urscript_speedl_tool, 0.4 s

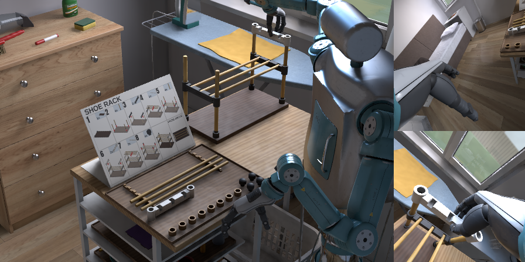R 329 1030 2488, -2 100 2, 74 0 68, 23, tips 15 27 124, 24 65 126, 7 65 125. L 137 1128 1335, 0 100 0, 98 0 17, 96, tips 15 12 123, 21 -106 124, 4 -106 125. Base. Camera 1362, 0 52 85, 100 0 0

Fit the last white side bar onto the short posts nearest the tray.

speedl(in_tool([0.007, -0.026, -0.068, 0.01, 0.00, -0.14]), a=5) # right
rq_move(183) # right
set_thumb([0.000, -0.002, 0.000]) # right
set_index([0.000, 0.000, 0.000]) # right
set_middle([0.000, 0.006, 0.000]) # right
speedl(in_tool([0.000, 0.000, 0.000, 0.00, 0.00, 0.00]), a=5) # left
rq_move(0) # left
set_thumb([0.000, 0.000, 0.000]) # left
set_index([0.000, 0.000, 0.000]) # left
set_middle([0.000, 0.000, 0.000]) # left
set_base([0.000, 0.000, 0.000])
